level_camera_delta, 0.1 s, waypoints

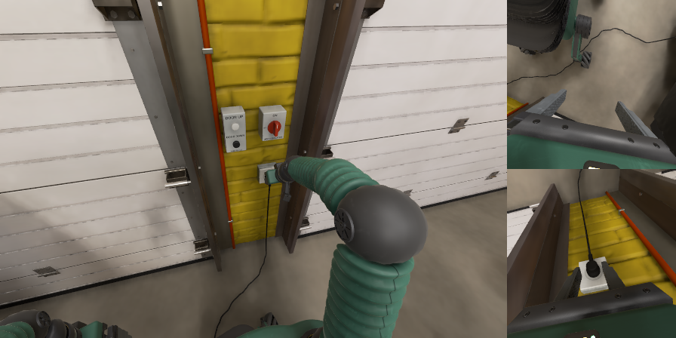R 83 545 574, -15 77 62, -97 0 -24, 46. L -381 663 55, 0 100 0, -88 0 -48, 110. Base. Head -29 40. Camera 1194, 0 65 76, 100 0 0

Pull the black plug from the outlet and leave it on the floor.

R496517515500500500500 L500500500 B500500500 E498501
